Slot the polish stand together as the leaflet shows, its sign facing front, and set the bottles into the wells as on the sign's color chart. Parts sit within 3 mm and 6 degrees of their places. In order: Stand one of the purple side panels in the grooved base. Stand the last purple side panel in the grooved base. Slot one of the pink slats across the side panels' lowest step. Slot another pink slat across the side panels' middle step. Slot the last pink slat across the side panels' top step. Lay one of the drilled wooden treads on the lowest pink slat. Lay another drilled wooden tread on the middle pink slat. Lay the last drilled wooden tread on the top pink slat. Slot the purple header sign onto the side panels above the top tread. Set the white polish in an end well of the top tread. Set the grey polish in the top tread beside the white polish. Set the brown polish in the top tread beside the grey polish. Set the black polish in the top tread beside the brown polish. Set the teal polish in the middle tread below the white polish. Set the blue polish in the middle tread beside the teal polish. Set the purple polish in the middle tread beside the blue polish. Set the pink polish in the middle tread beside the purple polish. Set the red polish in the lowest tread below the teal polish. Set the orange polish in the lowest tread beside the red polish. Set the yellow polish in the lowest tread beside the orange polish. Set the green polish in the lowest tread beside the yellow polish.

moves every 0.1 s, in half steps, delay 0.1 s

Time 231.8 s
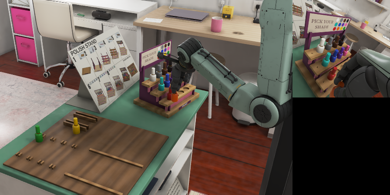C528 R535658570482598507525498597005t519544648i531567650m508569650r487552568e595625471

R523508580506492502500
R505514576505492504500
R493520563503494503500
R487522549503496503500
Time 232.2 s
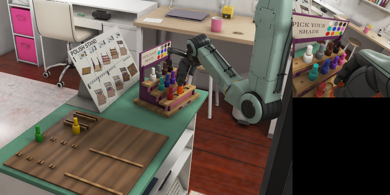C528 R541659587480598508518496598005t519544648i531567650m508569650r487552568e588626477

R488522530502496501500
R492522518502498501500
R495514509
hold
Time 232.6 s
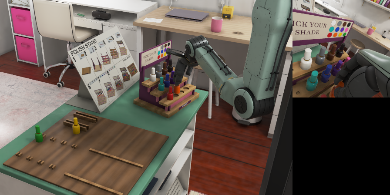C528 R538663595479597508515495599005t519544648i531567650m508569650r487552568e586626483

R498502499
hold
hold
hold
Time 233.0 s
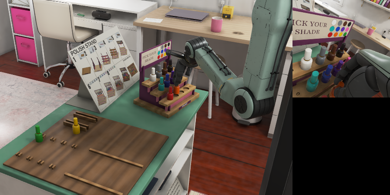C528 R538664595479597508516495599005t519544648i531567650m508569650r487552568e586626483

R498506499499500502500
R498508499499500504500
R500510500499500504500
R500512500
R500512500
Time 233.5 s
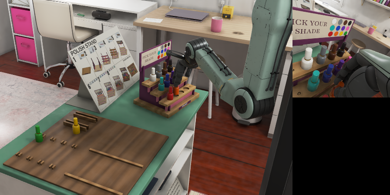C528 R538665595477597508516496599005t519544648i531567650m508569650r487552568e586626483

R500512500
R500512500
R500512500
R502512501
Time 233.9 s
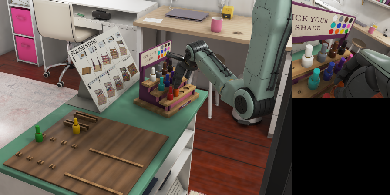C528 R538667595477597508516496599005t519544648i531567650m508569650r487552568e586626482

R502510501
R500506500
hold
hold
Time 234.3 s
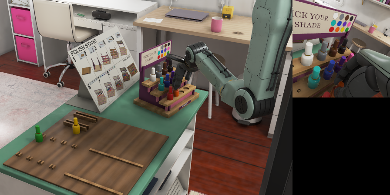C528 R538669595477597508516496599005t519543648i531567650m508569649r487552568e586626482

Rt502508498i499496499m499495498
Rt501503499i500499499m500498499
Rt500499500i500501500m500501500
hold
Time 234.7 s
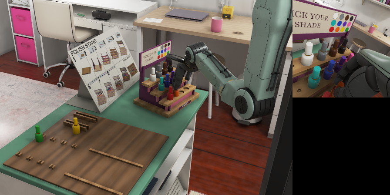C528 R538669595477597508516496599006t520543648i531567650m508570649r487552568e586626482

R500504500t500499500i500501500m500501500
Rt500499500m500501500
Rt500498500i500503500m500503500
Rt500498500m500503500
hold
Ri500502500m500500501r500498504
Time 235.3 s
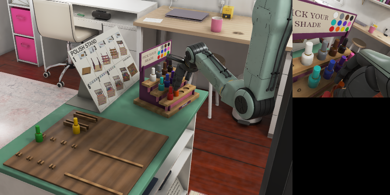C528 R538669595477597508516496599013t519540648i531571650m508573649r487552568e586626482

R500500500t500499500i500503500m500501500r500497507
R500488500t500496500i500505500m500503500r500497508
R500474500r500499507
R498462499r500499505
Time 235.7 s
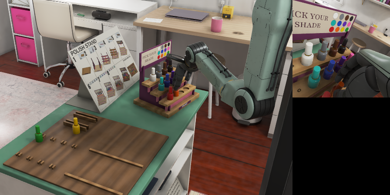C528 R538668595477597508516496599017t519538648i531574650m508575650r487549574e586626482

R495458496
R482460490499498502500
R469464481r500500501
R452468468500496500500
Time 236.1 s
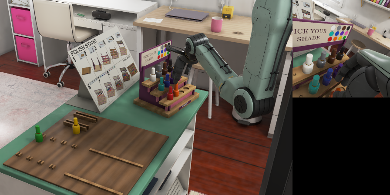C528 R536659594476597508515496599022t519536648i531576650m508577650r487548579e585626483

R438474459499494502500
R427482454499494502500
R420488451499494502500
R416498450499492504500
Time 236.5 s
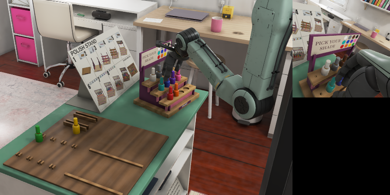C528 R521652584475597507511495599022t519536648i531576650m508577650r487548580e585626484

R414506449499492504500
R413514451497492503500
R413518453497492503500
R415520453497492501500
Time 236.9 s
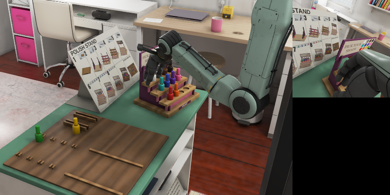C528 R504653574473596506507496600022t519536648i531576650m508577650r487548580e582626485

R415522453497494501500
R415522453499494504500
R417522452497492503500
R415520451497492503500
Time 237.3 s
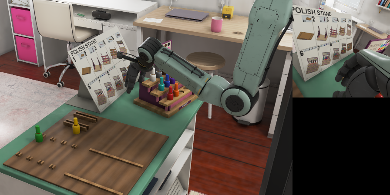C528 R484657564472596503502497600022t519536648i531576650m508577650r487548580e575625488

R415518453499492502500
R415518453499494502500
R415518453497494503500
R415520451497492503500
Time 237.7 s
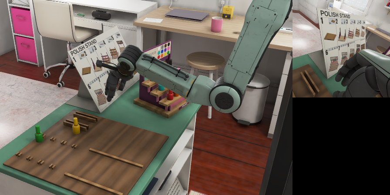C528 R465661553471596501497498600022t519536648i531576650m508577650r487548580e565624490

R417520452497492501500
R424518457497494501500
R432518464499496502500
R445520470499496502500
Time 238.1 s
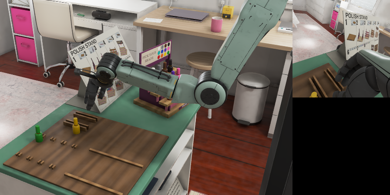C528 R446665542470595498492500600022t519536648i531576650m508577650r487548580e553620491

R457520477499496502500
R472520484499496502500
R484518490
R493512495
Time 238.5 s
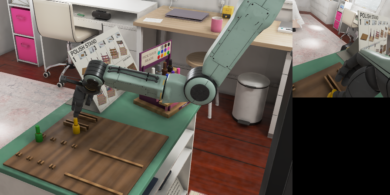C528 R436669537470595497489500599022t519536648i531576650m508577650r487548580e545617490

hold
R500502500
R501502503
hold
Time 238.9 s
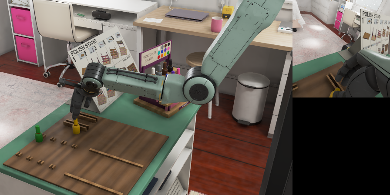C528 R435671536469595497489500599022t519536648i531576650m508577650r487548580e544617490

R500514500
R500526500
R500534500
R500534500
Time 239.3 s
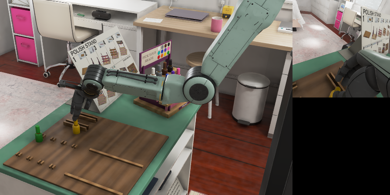C528 R435674536469595497489500599022t519536648i531576650m508577650r487548580e544617490

R500528500
R500520500
R500512500
hold
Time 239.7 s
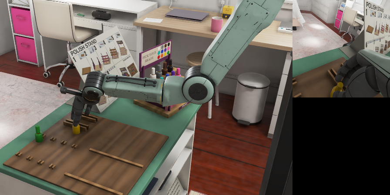C528 R435679536469595497489500599022t519536648i531576650m508577650r487548580e544616491

hold
Rt500501500i500498500m500498500
Rt500504500i500495500m500495500
Ri500495500
Rt500504500i500494500m500495500
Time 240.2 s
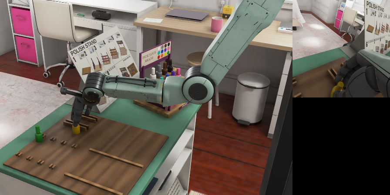C528 R435679536469595497489500599016t519538648i531573650m508574650r487548580e544616491

Rt500504500i500494500m500495500
Ri500494500m500495500
Rt500501500i500494500m500495500
Rt500502499i499498499m500499499
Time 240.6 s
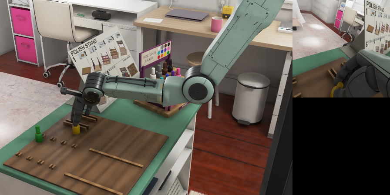C528 R435679536469595497489500599008t519540649i531567651m508569650r487548580e544616491

Rt501508498i499497498m499498498r500500498
Rt502514496i498496498m499496497r500500496
R500500500i499495498
R500492500i499494498m500494498r500500496
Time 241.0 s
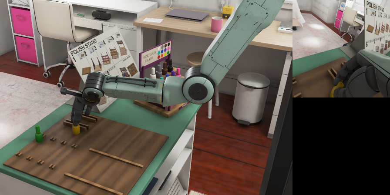C528 R435679536469595497489500599006t520542648i531567650m508568650r487548577e544616491

R500482500t501511497i499493498r500500497
R505476504r500500497
R514472509r500501497
R528470516500502500500
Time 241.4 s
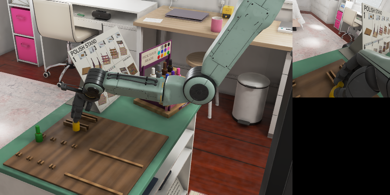C528 R437674537469595497489500599005t519543648i531567650m508568650r487549573e546617491

R539470522501504498500r500501497
R553470529501504498500
R564468535501504498500r500501497
R577470541501504498500
